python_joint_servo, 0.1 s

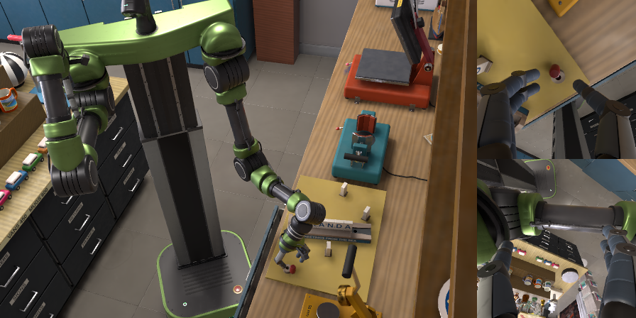R joints 8 91 122 5 107 -5, 230 -251 1617, 0 0 -100, 100 0 0, 126, tips 0 -75 146, 12 74 147, -12 74 147. L joints 19 10 95 42 -106 94, 513 296 957, 0 0 -100, 20 -98 0, 48, tips 0 33 145, 12 -32 146, -12 -32 147. Torso joints 749. Base. Camera 1437 -13 2437, -70 12 -70, 26 96 -8
right.servo_j([0.141, 1.586, 2.137, 0.094, 1.866, -0.081])
right.gripper.move(0.126)
right.move_thumb(0.000, -0.075, 0.146)
right.move_index(0.012, 0.074, 0.147)
right.move_middle(-0.012, 0.074, 0.147)
left.servo_j([0.333, 0.170, 1.667, 0.727, -1.857, 1.648])
left.gripper.move(0.048)
left.move_thumb(0.000, 0.033, 0.145)
left.move_index(0.012, -0.032, 0.146)
left.move_middle(-0.012, -0.032, 0.147)
torso.move(0.749)
base.move(0.000, 0.000, 0.000)

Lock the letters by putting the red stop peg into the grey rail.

left.servo_j([0.337, 0.167, 1.645, 0.722, -1.840, 1.629])
left.gripper.move(0.042)
left.move_thumb(0.000, 0.028, 0.145)
left.move_index(0.012, -0.027, 0.146)
left.move_middle(-0.012, -0.027, 0.147)
